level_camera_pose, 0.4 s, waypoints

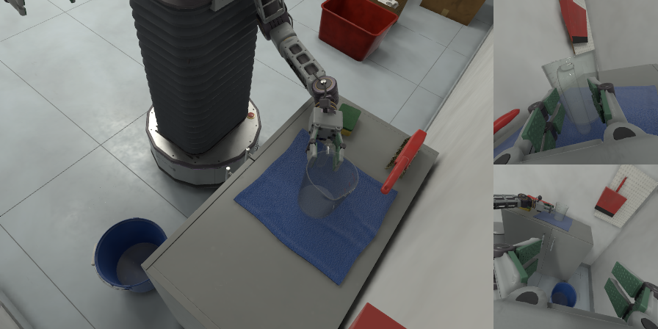R -434 481 758, 67 37 -65, -65 -14 -75, 112. L 257 677 472, -13 4 -99, -99 -1 13, 52. Camera 1563, 7 83 55, 100 -8 0
R391620440567537435435486425112 L564669368487504401401499513052

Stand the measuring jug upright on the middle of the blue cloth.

L566667377483508402401500517085
